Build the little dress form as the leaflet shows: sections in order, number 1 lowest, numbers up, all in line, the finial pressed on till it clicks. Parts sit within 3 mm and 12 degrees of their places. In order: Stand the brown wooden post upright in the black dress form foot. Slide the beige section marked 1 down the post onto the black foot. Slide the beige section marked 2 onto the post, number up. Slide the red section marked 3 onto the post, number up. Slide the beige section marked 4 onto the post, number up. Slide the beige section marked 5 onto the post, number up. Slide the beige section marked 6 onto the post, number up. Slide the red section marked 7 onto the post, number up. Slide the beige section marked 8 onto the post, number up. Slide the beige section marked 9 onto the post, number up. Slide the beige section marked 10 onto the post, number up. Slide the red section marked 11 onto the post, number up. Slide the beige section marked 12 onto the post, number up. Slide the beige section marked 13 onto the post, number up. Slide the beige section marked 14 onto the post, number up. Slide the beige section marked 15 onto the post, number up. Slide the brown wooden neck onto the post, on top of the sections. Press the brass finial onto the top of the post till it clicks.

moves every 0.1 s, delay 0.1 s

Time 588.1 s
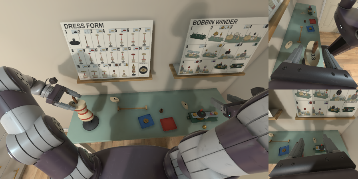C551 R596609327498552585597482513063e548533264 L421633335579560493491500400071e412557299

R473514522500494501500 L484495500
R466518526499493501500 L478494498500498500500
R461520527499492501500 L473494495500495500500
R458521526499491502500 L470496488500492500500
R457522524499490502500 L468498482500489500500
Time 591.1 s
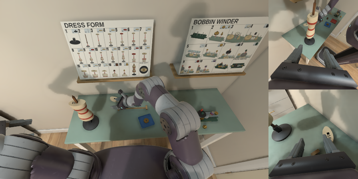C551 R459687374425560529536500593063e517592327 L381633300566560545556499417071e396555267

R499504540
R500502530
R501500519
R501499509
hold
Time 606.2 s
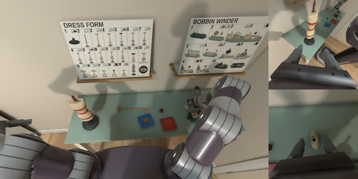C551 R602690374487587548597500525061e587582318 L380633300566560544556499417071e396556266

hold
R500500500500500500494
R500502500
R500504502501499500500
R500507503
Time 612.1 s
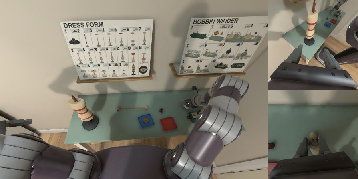C551 R594688371484587548594499533036e583576315 L380633300566560544556499417071e396556266

R459479470500490501500
R457479471500489501500
R456478473499489501500
R455478475499489501500
R454478477499489501500
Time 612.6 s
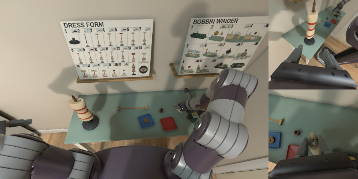C551 R571676356476586544587499550036e570562306 L380633300566560545556499417071e396556267

R453478479499488501500
R453478481500488501500
R453477482500488501500
R452477483499488501500
R452477485499488501500
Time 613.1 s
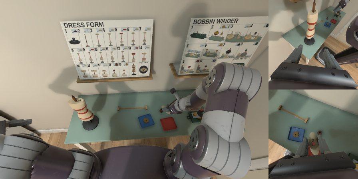C551 R545664346467587538574499567036e554550296 L380633300566560545556499417071e396556267

R452476487500488501500
R452476488500488501500
R453476488499488501500
R453476489499488501500
R452476489500488502500
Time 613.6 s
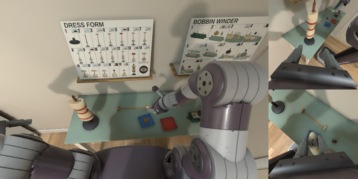C551 R519651339461587529558499581036e543540287 L380633300566560545556499417071e396556267

R452476490500488502500
R452475490500488501500
R451475491499488501500
R451475493499488502500
R452475494500488502500
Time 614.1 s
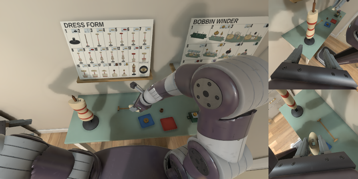C551 R492638334455587520539499592036e536535281 L381633300566560545556499417071e396555267

R452475495500488501500
R451475498500488501500
R451475500500488501500
R451475503500489501500
R452475505499489501500
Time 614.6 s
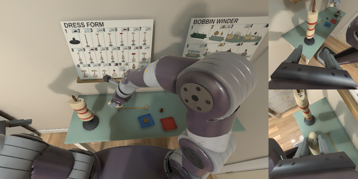C551 R465625333452587510518499598036e528536284 L381633300566560545556499417071e396555267

R452475508499488502500
R453476511500489502500
R454479511500491501500
R454482509500492501500
R456488505501494502500
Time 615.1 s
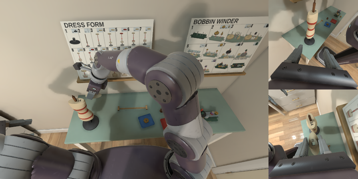C551 R439612338451587499499500600036e513544293 L381633300566560545556499417071e397555267

R459493500501497502500
R464498496
R471503494500499501500
R481506495
R490507497
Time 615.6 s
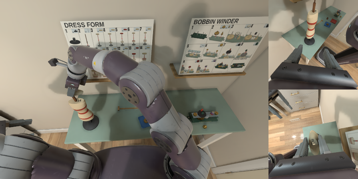C551 R421611338451587497494500600036e503552297 L381633300566560545556499417071e397555267

R496505498
R500502499
R501500499
hold
hold
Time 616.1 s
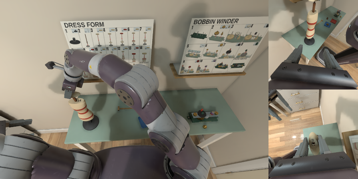C551 R418613337450587497494500600036e501554297 L381633300566560545556499417071e397555267

R501498499
R502496496
R505494488
R507493478
R509494468
R511497463
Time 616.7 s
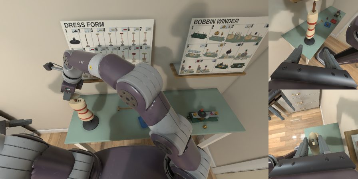C551 R419611330450587497494500600036e505548291 L381633300566560544556499417071e397555266

R509499470500500500500
R506499480
R504499490
hold
R501500500
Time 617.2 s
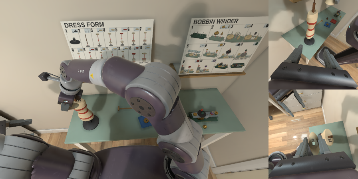C551 R422611319450587498494499600036e509544286 L381633300566560545556499417071e397555267

hold
hold
hold
R502499500
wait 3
R500500508
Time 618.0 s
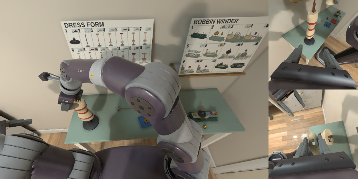C551 R422611319450587497494500600036e508544286 L381633300566560545556499417071e397555267

R498500518500499500500
R494501529500498500500
R493502537500498499500
R494503532
R496504522500499500500
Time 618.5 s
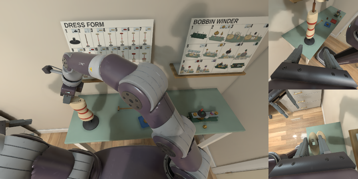C551 R419612333452587496491500600036e502552296 L381633300566560545556499417071e397555267

R499503510
R501502502
hold
hold
hold
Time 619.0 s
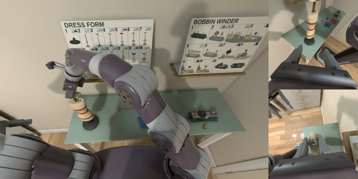C551 R419613337452587495490500600036e501554298 L381633300566560545556499417071e397555267

R501500499
R499501499
R498502498
R499503498
R501504499
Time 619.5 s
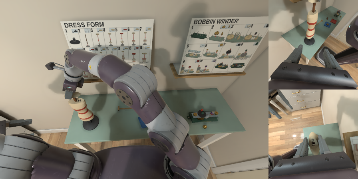C551 R418615337452587495490500600036e500555298 L381633300566560545556499417071e397555267

R501503499
R501502499
hold
hold
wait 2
R502499499500499501500
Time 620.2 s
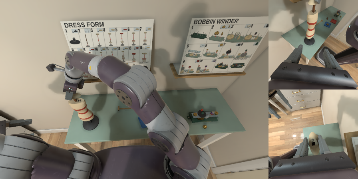C551 R417616337452587495490500600036e500555298 L381633300566560545556499417071e397555267

R501500498
R501501499
R501501499
R501501499
R501501499
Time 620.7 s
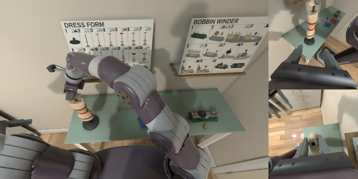C551 R417617337451587495490500599036e500555298 L381633300566560545556499417071e397555267

R502501499
R502501499
hold
hold
hold
R501505500
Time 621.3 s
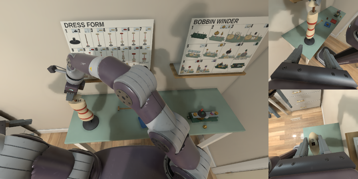C551 R418618336451587495490500599036e500555298 L381633300566560545556499417071e397555267

R501512500
R501517500
R501518500
R502513500
R502506499
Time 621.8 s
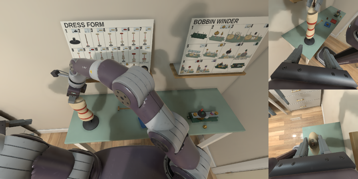C551 R417626337451587495489500599036e499557299 L381633300566560545556499417071e397555267

hold
R501501499501500499500
hold
R501500499500500500500
hold
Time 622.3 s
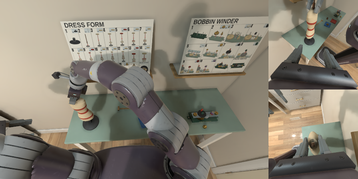C551 R417626337451587495490500599036e498557299 L381633300566560545556499417071e397555267

hold
R501501499500500500518
hold
R501500500
hold
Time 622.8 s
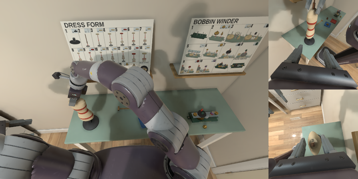C551 R417627337451587495490500599054e498558299 L381633300566560545556499417071e397555267

hold
hold
hold
R504498499
R508497499
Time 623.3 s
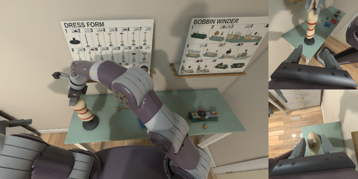C551 R418627337451587495490500599054e498557299 L381633300566560545556499417071e397555267

R514495500
R520494502
R526495503
R532498503500500501500
R537505505500501502500
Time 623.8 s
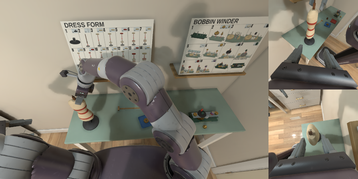C551 R430625338450587495490500599054e507551298 L381633300566560544556499417071e397555267

R541512506499501503500
R544518507499501503500
R547522507500501503500
R547523507500501504500
R547524508499501504500
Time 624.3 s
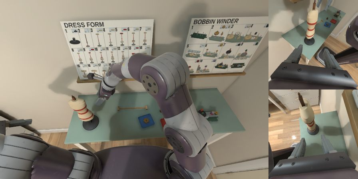C551 R453635342444583496492499600054e519547300 L381633300566560544556499417071e396555267

R547524508499501504500
R547524508499501504500e517503517 Le499502500
R547523508500502504500
R547524508500502504500
R547524507500501503500
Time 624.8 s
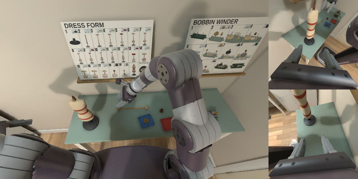C551 R476648347437578497495499600054e527549307 L381633300566560545556499417071e396556266

R547524507500501504500
R547524508499501504500
R547524509499501504500
R547524508500501504500
R546524508500502504500
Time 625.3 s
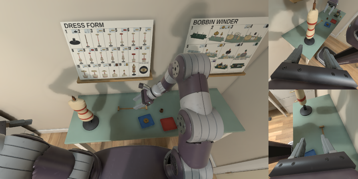C551 R505662352430571498497500600054e545560321 L381633300566560544556499417071e396556266

R546524508500502504500
R547524508500501504500
R547524509500501504500
R547524509500501504500
R547524508500501504500
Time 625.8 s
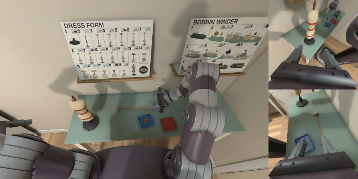C551 R530676357424565500499499600054e566576328 L380633300566560544556499417071e396556266

R546523508500502503500
R541521507500502503500
R534518506500501503500
R524513504
R515508502500500500500
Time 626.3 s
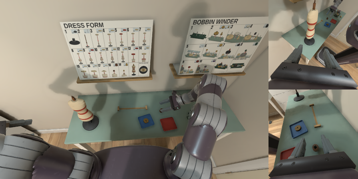C551 R550686361420560502502500600054e580592329 L380633300566560544556499417071e396556266

R507503501
R502500500
hold
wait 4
R500499500
hold
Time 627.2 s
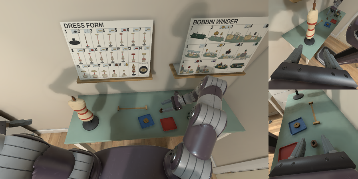C551 R552687361420560501502500600054e581593329 L380633300566560544556499417071e396556266

R500500499
hold
hold
R500499493500502500497
R500499485500505500496
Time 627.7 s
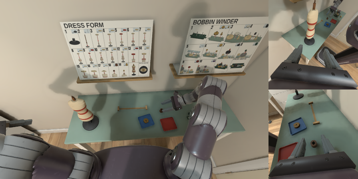C551 R551687361420560502502500600052e581593329 L380633300566560544556499417071e396556266

R501498476500508500500e510485491 Le500501500
R501498469500511500497
R501499472500512500500
R501499478500511500500
R501498482500511500500e503496479
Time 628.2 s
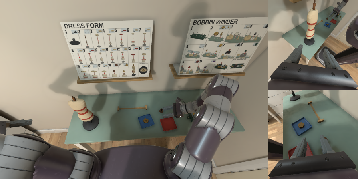C551 R552687348422560517521499598047e587586322 L380633300566560545556499417071e396557267

R501499485499513501500e495499470 Le499499500
R500499487499516501500e489500466 Le496495500
R500499491500518500500e487499469 Le496496500
R499500495500518500500e485500473 Le498500500
R500499501500518500500e484498477 Le500499500
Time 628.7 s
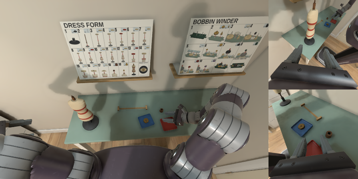C551 R552686342430560539549500587047e582585305 L380633300566560545556499417071e396555267

R501500506499518500500e483499482 Le499500500
R501500513499519500500e482500489
R500500521500519500500e480500496 Le501500500
R500499527500517500500
R500499531500515500500
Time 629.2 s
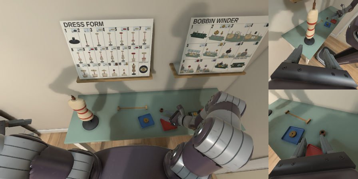C551 R552686349448560561576500565047e572584301 L380632300566560545556499417071e396555267

R500500528500511500500
R501499521500507499500
R501499511500504500500
R500499504
hold
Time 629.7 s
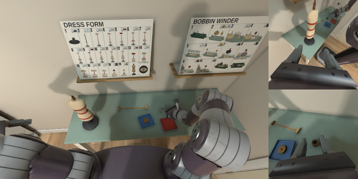C551 R552686360458560568585501553047e567585304 L380632300566560545556499417071e396555267

hold
R501502500
R500504500
R500508501
R500511503501500499500
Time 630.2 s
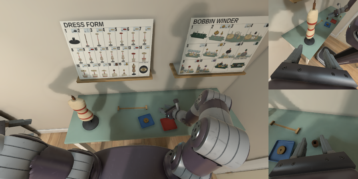C551 R552688361458560568585501553047e568587305 L380632300566560545556499417071e396555267

R499513503
R499512503500501500500
R500509502
R501506501
hold
